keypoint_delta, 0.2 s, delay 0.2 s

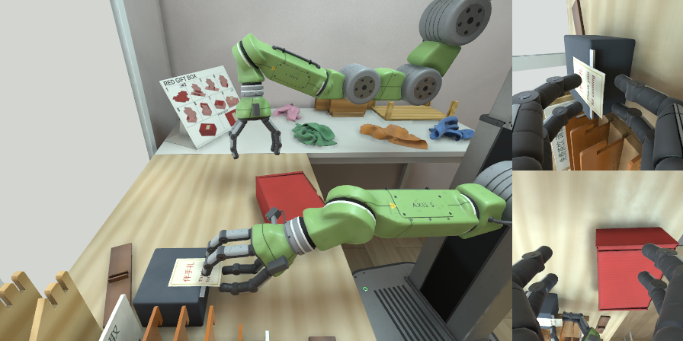R -5 328 660, 4 98 -20, 98 0 20, 100, tips 18 -58 147, 18 57 147, -18 58 147, -18 -58 146. L -72 399 314, -86 50 -2, 50 86 1, 36, tips 19 26 146, 18 -26 146, -18 -26 146, -18 26 147. Base. Camera 1258, 0 51 86, 100 1 0

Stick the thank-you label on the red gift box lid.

R500500500496500499504500501t500500500i500500500m500500500r500500501 L500500500493488500507511500t500493500i500508500m500508500r500492500 B500500500
